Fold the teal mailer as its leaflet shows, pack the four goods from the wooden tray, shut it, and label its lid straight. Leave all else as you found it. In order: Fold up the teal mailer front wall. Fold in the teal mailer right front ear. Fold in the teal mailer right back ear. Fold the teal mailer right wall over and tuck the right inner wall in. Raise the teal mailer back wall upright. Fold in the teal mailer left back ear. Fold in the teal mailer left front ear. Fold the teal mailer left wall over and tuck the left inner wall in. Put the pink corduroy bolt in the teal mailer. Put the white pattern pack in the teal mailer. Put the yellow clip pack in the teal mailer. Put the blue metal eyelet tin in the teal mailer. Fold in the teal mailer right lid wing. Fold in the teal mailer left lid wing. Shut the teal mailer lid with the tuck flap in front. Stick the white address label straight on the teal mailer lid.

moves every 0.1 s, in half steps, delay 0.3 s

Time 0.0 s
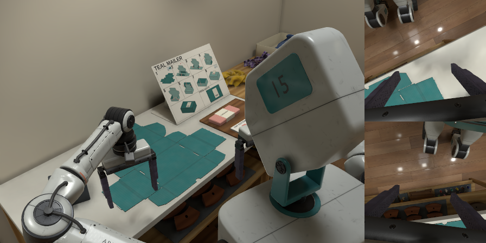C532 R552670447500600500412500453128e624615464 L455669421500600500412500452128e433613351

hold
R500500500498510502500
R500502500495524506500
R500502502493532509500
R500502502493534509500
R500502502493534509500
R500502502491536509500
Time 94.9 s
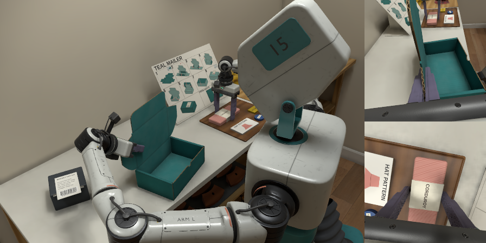C532 R541699582500600500425500566081e612637556 L455665477539562568587500450003e464638366

hold
R500500500500500500497
hold
R500500500500500500497
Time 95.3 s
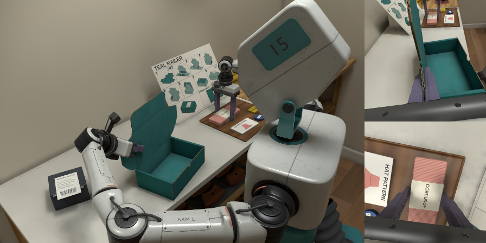C532 R541699582500600500425500566075e612637556 L455665477539562568587500450003e464638366

hold
R500492500
R498454498
R495414494e492468497
R488402479e482466498
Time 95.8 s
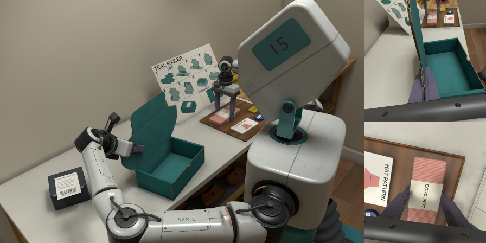C532 R541699582500600500425500566072e612637556 L455665477539562568587500450003e464638366

R481414466e476470498
R486452475
R493484491
hold
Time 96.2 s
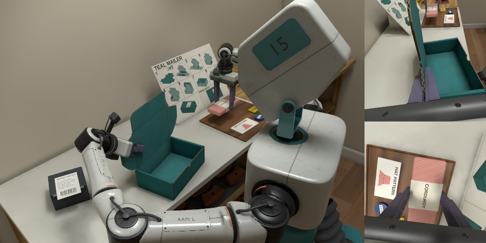C532 R539681578499600500425500566072e610632555 L455665477539562568587500450003e464638366

hold
R475496462500496500500
R451492424500492500500
R442490409500490500500
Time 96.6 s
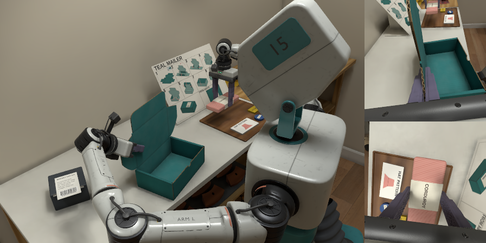C532 R538677576500600500425500567072e608629555 L455665477539562568587500450003e464637366

R442490411500490500500
R442490413500490500500e449476492
R444490411500490500500e447474489
R444490411498490500500e443478487
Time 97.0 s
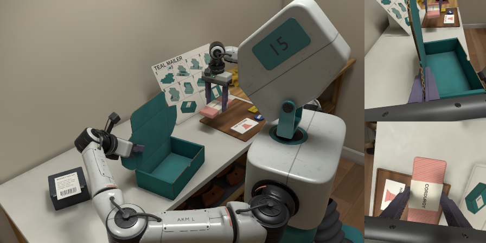C532 R528676560500600500421500562072e602627555 L455665477539562568587500450003e464637366

R444494411498490500500e438478483
R446498410500490500500
R446498408500490502500
R446498408498492502500
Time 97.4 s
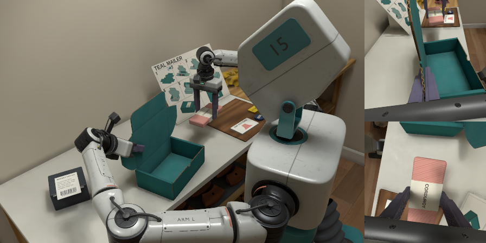C532 R515674541500600500417500556072e589622553 L455665477539562568587500450003e464638366

R446498410
R446500410498498500500
R446500408e430484454
R446500410e433480448
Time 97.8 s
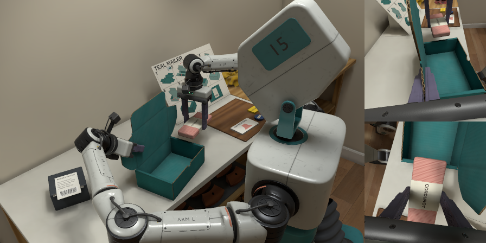C532 R503673520500600500414500550072e574618547 L455665477539562568587500450003e464638366

R448498410e433488444
R448500410e435492439
R450510414e438500439
R462542435
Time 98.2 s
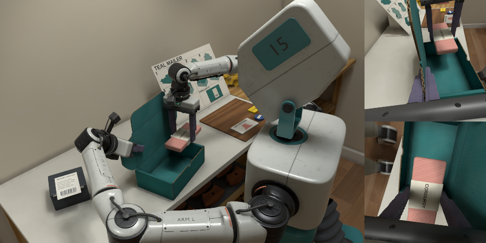C532 R491674500500600500413501550072e558615537 L455665477539562568587500450003e464638366

R477576462
R489598485
R498598496
R500570500
